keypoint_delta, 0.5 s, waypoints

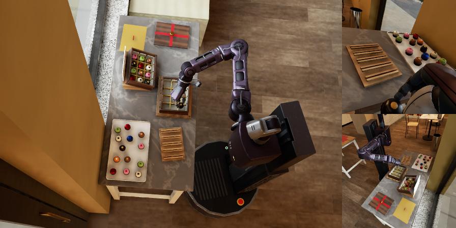R 186 1771 691, 24 93 -28, -75 0 -66, 12, tips 12 22 105, 13 57 106, 6 37 58, -8 35 51, -18 34 47. Base. Camera 2683, 7 94 34, 100 -8 0

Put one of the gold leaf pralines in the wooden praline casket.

R513527508493500491511500507t500506499i500494499m500500500r500500500l501499501 B500500500
